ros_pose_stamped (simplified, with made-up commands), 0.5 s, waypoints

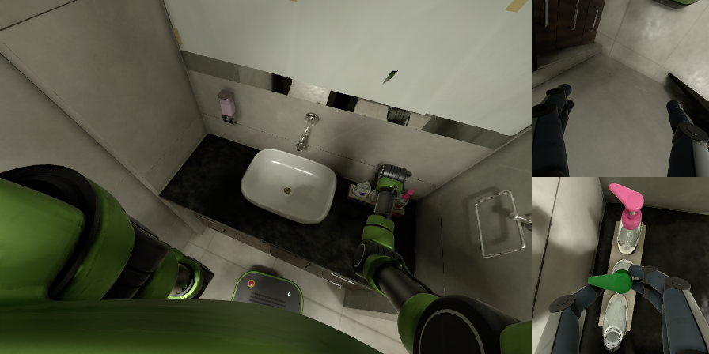R 660 -429 145, 3 -42 -91, -100 -9 1, 22, tips 0 -19 144, 12 20 146, -12 20 146. L 134 593 122, 7 19 -98, -98 -19 -10, 126, tips 0 75 145, 12 -74 147, -12 -74 146. Base. Camera 99 17 955, 51 13 -85, 24 -97 0
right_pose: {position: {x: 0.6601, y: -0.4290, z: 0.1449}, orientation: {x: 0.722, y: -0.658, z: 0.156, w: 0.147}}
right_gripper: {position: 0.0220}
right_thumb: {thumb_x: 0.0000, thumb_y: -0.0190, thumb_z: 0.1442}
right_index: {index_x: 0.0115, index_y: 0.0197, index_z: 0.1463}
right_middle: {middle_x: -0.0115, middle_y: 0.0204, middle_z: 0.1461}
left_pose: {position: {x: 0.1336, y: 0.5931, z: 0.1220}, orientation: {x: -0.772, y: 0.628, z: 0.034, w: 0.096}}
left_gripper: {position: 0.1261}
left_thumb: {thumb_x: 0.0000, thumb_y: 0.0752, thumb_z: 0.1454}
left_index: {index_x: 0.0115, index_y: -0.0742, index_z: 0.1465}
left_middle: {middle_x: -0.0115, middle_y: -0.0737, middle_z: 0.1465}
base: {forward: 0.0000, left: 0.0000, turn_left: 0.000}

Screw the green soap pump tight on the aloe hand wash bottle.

right_pose: {position: {x: 0.6601, y: -0.4286, z: 0.1442}, orientation: {x: 0.668, y: -0.711, z: 0.148, w: 0.160}}
right_gripper: {position: 0.0075}
right_thumb: {thumb_x: 0.0000, thumb_y: -0.0139, thumb_z: 0.1424}
right_index: {index_x: 0.0115, index_y: 0.0142, index_z: 0.1443}
right_middle: {middle_x: -0.0115, middle_y: 0.0140, middle_z: 0.1444}
left_pose: {position: {x: 0.1338, y: 0.5925, z: 0.1224}, orientation: {x: -0.769, y: 0.631, z: 0.033, w: 0.097}}
left_index: {index_x: 0.0115, index_y: -0.0745, index_z: 0.1469}
left_middle: {middle_x: -0.0115, middle_y: -0.0746, middle_z: 0.1465}
base: {forward: -0.0003, left: -0.0003, turn_left: 0.000}
